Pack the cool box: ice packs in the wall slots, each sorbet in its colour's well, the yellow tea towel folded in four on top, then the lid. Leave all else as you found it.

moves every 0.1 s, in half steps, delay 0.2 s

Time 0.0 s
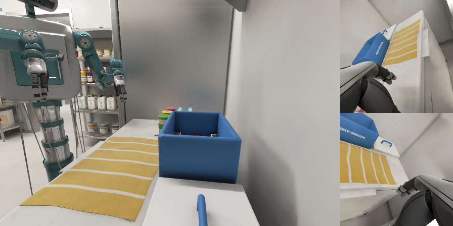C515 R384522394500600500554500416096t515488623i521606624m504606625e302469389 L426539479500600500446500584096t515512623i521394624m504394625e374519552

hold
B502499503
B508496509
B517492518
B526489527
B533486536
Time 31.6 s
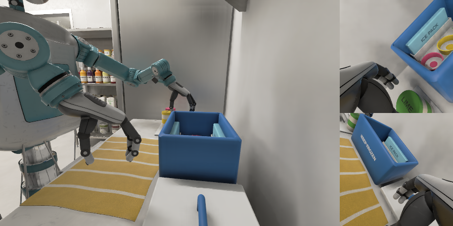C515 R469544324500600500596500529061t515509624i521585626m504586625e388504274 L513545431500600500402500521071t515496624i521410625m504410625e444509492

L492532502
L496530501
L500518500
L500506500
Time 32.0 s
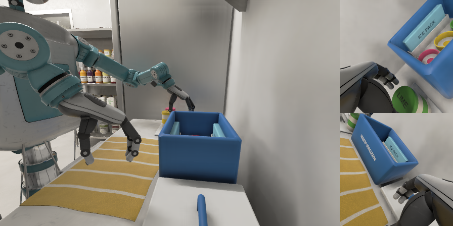C515 R469544324500600500596500529061t515509624i521585626m504586625e388504274 L512550431500600500402500522071t515496624i521410625m504410625e442511493

hold
hold
Lt500496500i500504500m500503500
Lt500494500i500506500m500505500
Lm500505500
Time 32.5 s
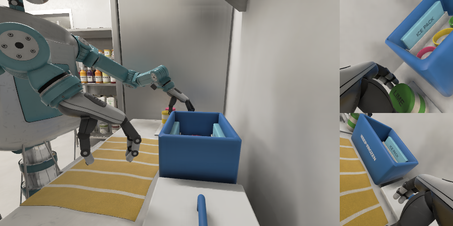C515 R469544324500600500596500529061t515509624i521585626m504586625e388504274 L512552431500600500402500522069t515495624i521411625m504411625e441512493

Lt500495500i500506500m500505500
Lt500495500i500505500m500505500
Li500505500m500505500
Lt500501500i499500500m500505500
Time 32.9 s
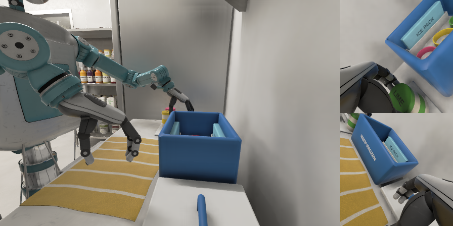C515 R469544324500600500596500529061t515509624i521585626m504586625e388504274 L512552431500600500402500522056t515489624i521418625m504417625e441512493

Lt500501500m500501500
Lt500492500i500505500m500501500
Lt501483498i500510499m500503499
L500496500t501478497i500513499m500506499
L500474500
L502446500500502498500t501479497i499515498m500508499
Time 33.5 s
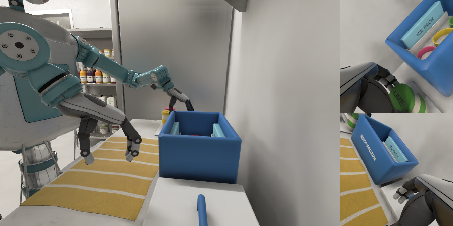C515 R469544324500600500596500529061t515509624i521585626m504586625e388504274 L512552431500600500402500522053t515487624i521419625m504420625e442512493

L500418500500504498500
L500400500500504500500
L501394498500504502500t502479497
L502396491500506502500
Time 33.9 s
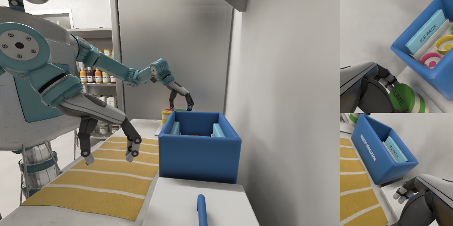C515 R469544324500600500596500529061t515509624i521585626m504586625e388504274 L512539431501600500403501524052t515487624i521420625m504420625e445506493

L503406468500506500500
L507422443500506500500e541464451
L509452418500506500500
L511478403500506500500
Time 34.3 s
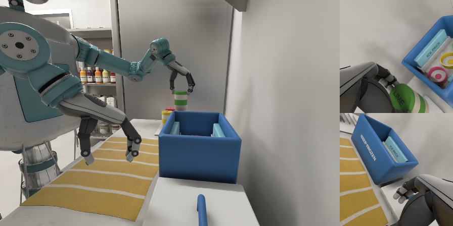C515 R469544324500600500596500529061t515509624i521585626m504586625e388504274 L512518426500600500404500528052t515487624i521420625m504421625e452498487

L512494396
L514498396500504500500
L511500394500504498500
L511500394500506498500
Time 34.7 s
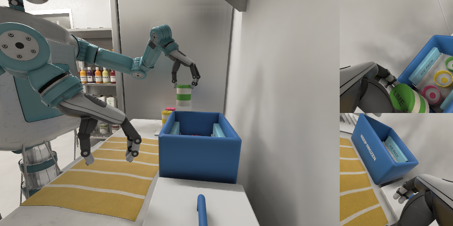C515 R470544324500600500596500529061t515509624i521585626m504586625e388504274 L515514406499600500405499531052t515487624i521420625m504421625e459496468

L511500394
L514500396500504498500
L511500394500506498500
L512502396500506498500
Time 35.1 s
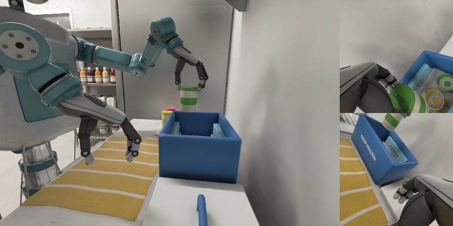C515 R470544324500600500596500529061t515509624i521585626m504586625e388504274 L517514383499600500406499535052t515487624i521420625m504421625e461492448

L511518403500506498500e482470412
L511540417500506498500e482472428
L508568451498504499500e489492466
L506586484498504499500e498512499
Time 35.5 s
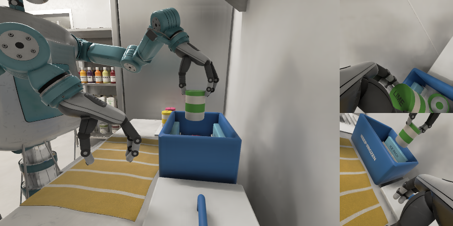C515 R469544324500600500596500529061t515509624i521585626m504586625e388505274 L520517361500600501408499539052t515487624i521420625m504421625e458485428

L502580501t500479497e501518512
L500558502498502500500e500514508
L500530500e501506504
hold
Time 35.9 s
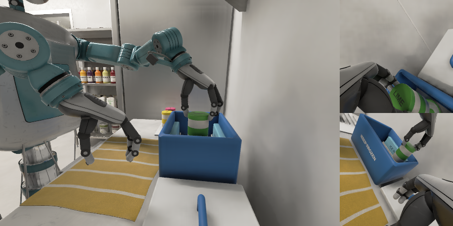C515 R470544324500600500596500529061t515509624i521585626m504586625e388504274 L520533357500600500409500541052t515487624i521420625m504421625e457487428

hold
hold
L500518500
L501538498e496506493
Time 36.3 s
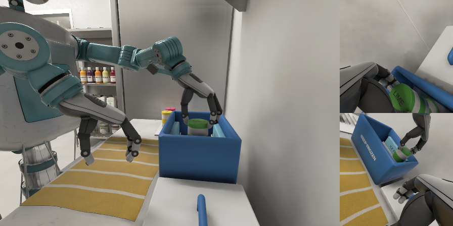C515 R469544324500600500596500529061t515509624i521585626m504586625e388505274 L521535357500600500409500541052t515487624i521420625m504421625e457488428

L501542498502500500500e496500491
L502534500e496500493
L500530500e496508493
L500528500e494512493
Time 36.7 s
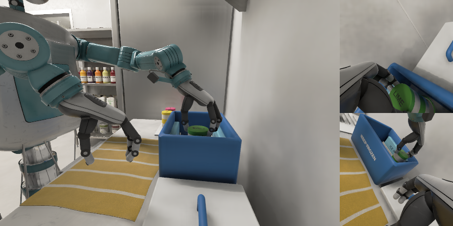C515 R470544324500600500596500529061t515509624i521585626m504586625e388505274 L521543357500600501409500541052t514487624i521420625m504421625e457489426

L500528500e494512493
L500524500
L500514500
hold
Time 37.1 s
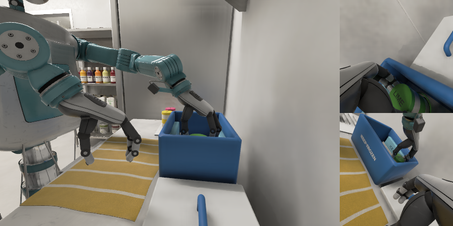C515 R470544324500600500596500529061t515509624i521585626m504586625e388505274 L521549357500600501409500541052t514487624i521420625m504421625e455491425

hold
L500502500500498500500t501484498i500510499m501505499
L500502500500496500500t500495500i500504500m500502500
L500500500500496500500t500501500i500499500m500499500
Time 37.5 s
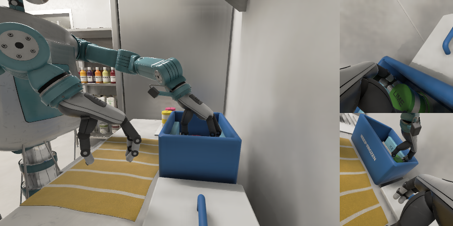C515 R469544324500600500596500529061t515509624i521585626m504586625e388505274 L521550357500600501409500541052t514487624i521420625m504421625e455491424

L500494500500494500500t500501500i500499500m500499500
L498470500t500501500i500498500m500498500
L498442500500496500500t500502500i500498500m500498500
L498416511500496500500t500505500i500494500m500494500
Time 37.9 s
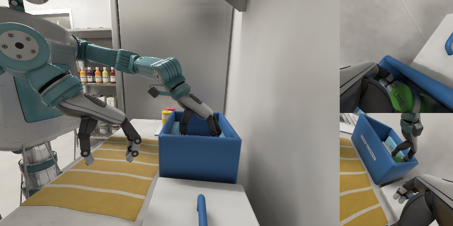C515 R470544324500600500596500529061t515509624i521585626m504586625e388505274 L521548357500600501407500538056t514489624i521418626m504419626e456490425

L493408522500494500500t501507500i500493500m500492500
L485432557500494500500t501505500e529468584
L477468590500494500500
L471490608500494502500
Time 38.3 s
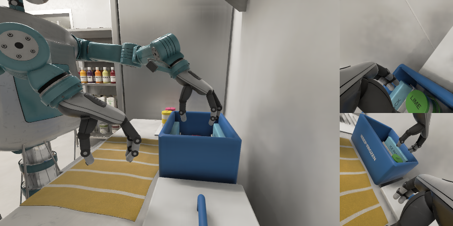C515 R469544324500600500596500529061t515509624i521585626m504586625e388504274 L519531362501600500406501534069t515495625i521411626m504411626e461483436

L469500610500494502500
L469502609500496502500
L469504610500496502500e488498612
L469504610501494504500
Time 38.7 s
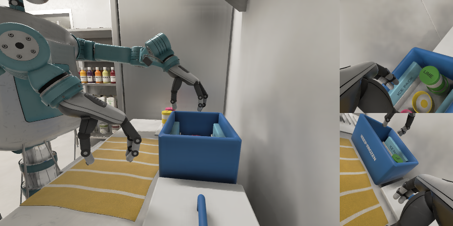C515 R469544324500600500596500529061t515509624i521585626m504586625e388504274 L513529386502600500405502530070t515496625i521411626m504410626e463484462

L469504610501494504500
L469504610500494502500
L469502610
L469502610500496502500
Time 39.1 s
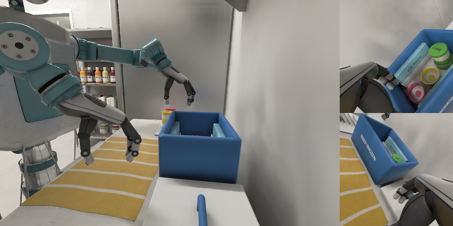C515 R469544324500600500596500529061t515509624i521585626m504586625e388505274 L506529409501600500403501526070t515496625i521411626m504410626e457484485

L469504610500494502500e440486593
L471504608500494502500
L473508608500494502500
L478530602500494502500
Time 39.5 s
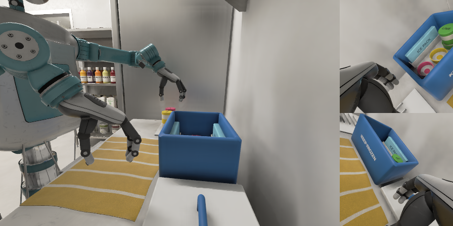C515 R469544324500600500596500529061t515509624i521585626m504586625e388505274 L500530433501600500403501523070t515496625i521411626m504410626e444481505

L485548590500494502500
L495552563
L501546537500496500500
L500528516
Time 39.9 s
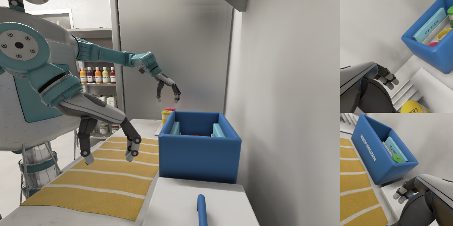C515 R469544324500600500596500529061t515509624i521585626m504586625e388505274 L496538452500600500402500519070t515496625i521411626m504410626e431482517

L499510504
hold
hold
L500522500
L500544498
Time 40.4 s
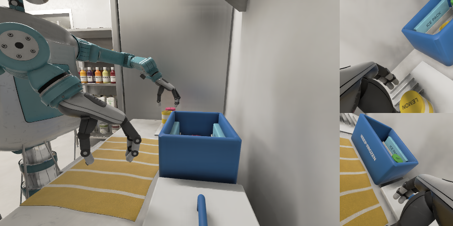C515 R469544324500600500596500529061t515509624i521585626m504586625e388505274 L496542454500600500402500518070t515496625i521411626m504410626e430482517

L500550498
L498544500
L498526500
hold
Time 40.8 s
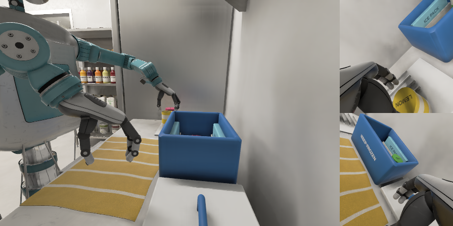C515 R469544324500600500596500529061t515509624i521585626m504586625e388505274 L496550453500600500402500518070t515496625i521411626m504410626e431485516

hold
L500500500t500497500i500502500m500503500
Lt500495500i500504500m500505500
Li500504500
Lt500496500i500504500m500505500
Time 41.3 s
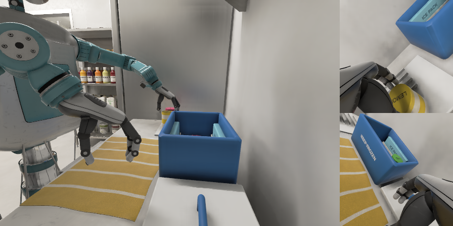C515 R469544324500600500596500529061t515509624i521585626m504586625e388505274 L496552453500600500402500518066t515494625i521412626m504413626e431486516

Lt500496500i500504500m500505500
Lt500496500i500505500m500505500
Lt500496500i500505500m500505500
Lt500501500i500505500m500506500
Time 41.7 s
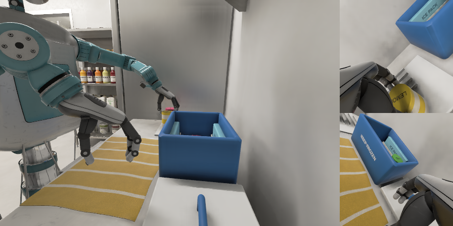C515 R469544324500600500596500529061t515509624i521585626m504586625e388505274 L496552453500600500402500518056t515489625i521418626m504419626e431486516

Lt500496500i500502500m500502500
Lt500487499i500506499m500503499
Lt501478497i500510498m500504498
Lt501479497i499511498m500506498
L500496500t501478496i499513498m501509498
L500472500t501479497
L502442500
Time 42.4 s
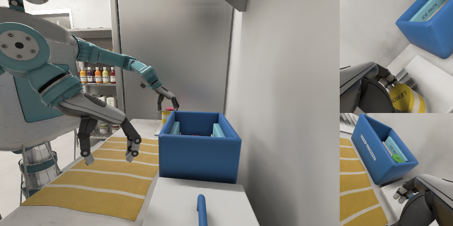C515 R469544324500600500596500529061t515509624i521585626m504586625e388505274 L496552454500600500402500518052t515487624i521420625m504420625e431486516

L502414500500502500500
L500396498e496464507
L501388496500504502500
L505390488
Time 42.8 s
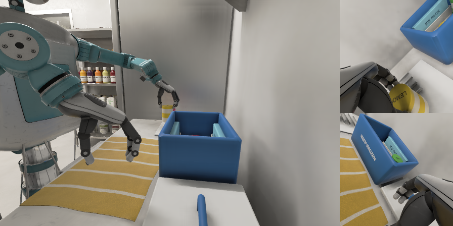C515 R469544324500600500596500529061t515509624i521585626m504586625e388505274 L496539454500600500402500518052t515487624i521420625m504420625e429481518

L513408462500502500500
L523430435500502500500
L532460412500504500500
L537484398e576498424
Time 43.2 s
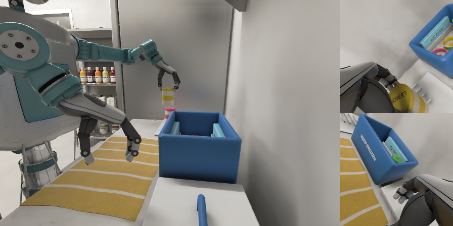C515 R469544324500600500596500529061t515509624i521585626m504586625e388505274 L498517448500600500402500520052t515487624i521420625m504420625e436476513

L538498394500502500500e572496416
L538500396
L538500396500502498500
L536500396500502498500
